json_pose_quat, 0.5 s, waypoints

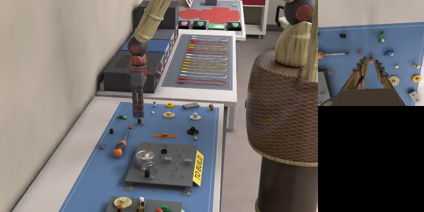R 634 66 62, 0 0 -100, 19 -98 0, 25. Base. Camera -23 1661 847, 31 -86 -41, -94 -34 0
{"arm": {"position": [0.634, 0.066, 0.062], "rotation": [0.001, -0.995, -0.096, 0.002], "gripper": 0.025}, "base": [0.000, 0.000, 0.000]}

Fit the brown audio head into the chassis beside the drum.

{"arm": {"position": [0.633, 0.065, 0.029], "rotation": [-0.002, -0.996, -0.091, -0.002]}}
